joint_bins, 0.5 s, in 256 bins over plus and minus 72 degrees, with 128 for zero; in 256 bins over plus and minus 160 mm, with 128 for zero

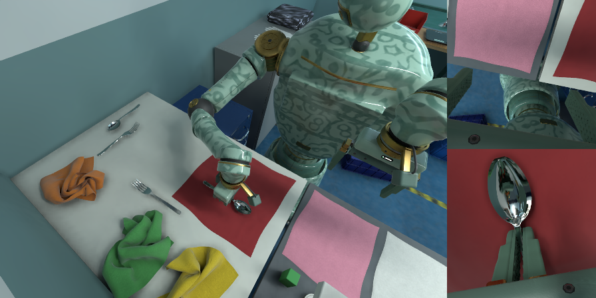R joints 74 24 -59 98 117 -141 27, 529 -114 796, 0 -1 -100, 100 -2 0, 6. L joints 140 41 -98 125 154 -107 115, 394 143 1002, 0 0 -100, -2 -100 0, 110. Torso joints 190. Base. Camera 773 7 1405, -51 -32 -79, -57 82 4

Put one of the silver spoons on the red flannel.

128 128 128 128 128 128 128 57 128 128 128 128 128 128 128 255 128 128 128 128
